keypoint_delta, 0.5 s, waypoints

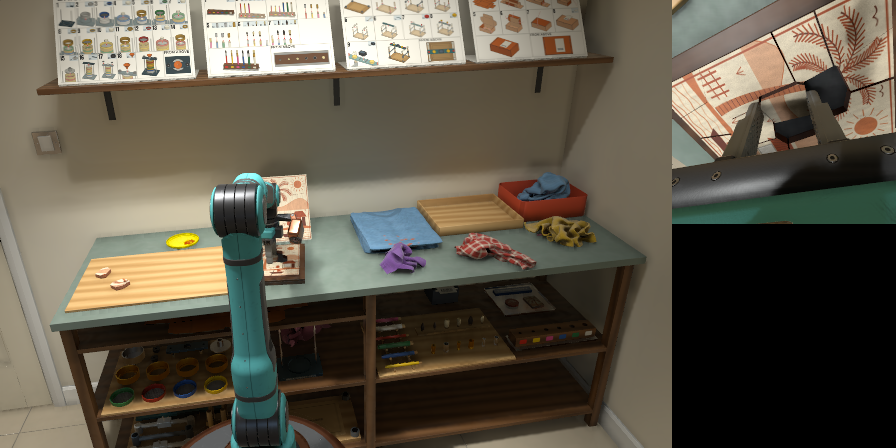R -247 866 1635, 0 100 0, 12 0 99, 48. Base. Camera 905, -1 42 91, 100 3 0

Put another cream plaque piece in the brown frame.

R497501499499499490501499510 B500500500
